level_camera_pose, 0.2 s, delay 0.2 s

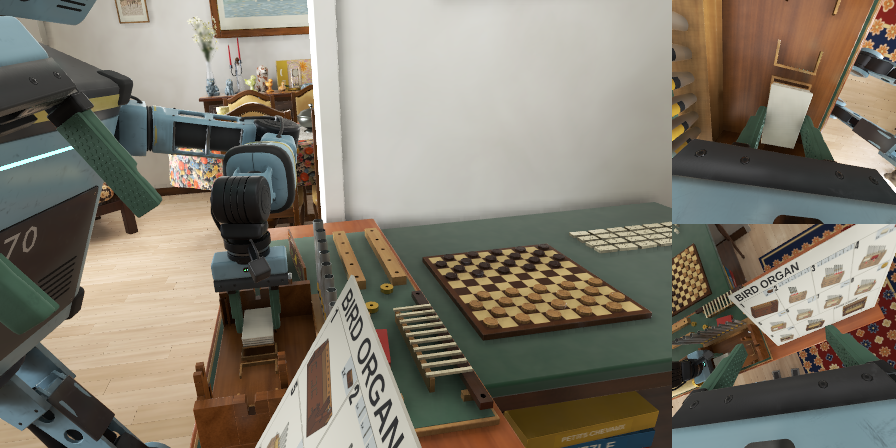R -144 88 228, 50 87 7, -5 11 -99, 110. L -146 392 601, 0 100 0, -99 0 -14, 47. Base. Camera 453, -2 36 93, 100 5 0
R464522307550587507495511401110 L463598400500600500401500486047 B500500500

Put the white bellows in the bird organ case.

L463599400500600500401500486037
